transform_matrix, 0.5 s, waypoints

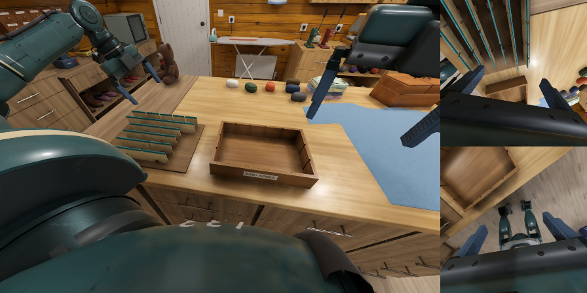R 350 -37 330, 0 0 -100, 0 -100 0, 110. L 391 530 224, 27 -26 -92, 96 0 28, 110. Base. Head 32 46. Camera 98 42 457, 59 36 -72, 52 -85 0
right matrix: 1.000 -0.001 0.001 0.350 -0.001 -1.000 0.002 -0.037 0.001 -0.002 -1.000 0.330; gripper: 0.110
left matrix: 0.072 0.959 0.275 0.391 0.965 0.003 -0.263 0.530 -0.253 0.284 -0.925 0.224; gripper: 0.110
base: 0.000 0.000 0.000
head: 0.551 0.801

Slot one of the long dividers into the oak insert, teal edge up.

right matrix: 1.000 -0.001 0.000 0.350 -0.001 -1.000 0.002 -0.037 0.000 -0.002 -1.000 0.330
left matrix: -0.277 0.960 0.046 0.458 0.955 0.280 -0.094 0.551 -0.103 0.018 -0.994 0.136
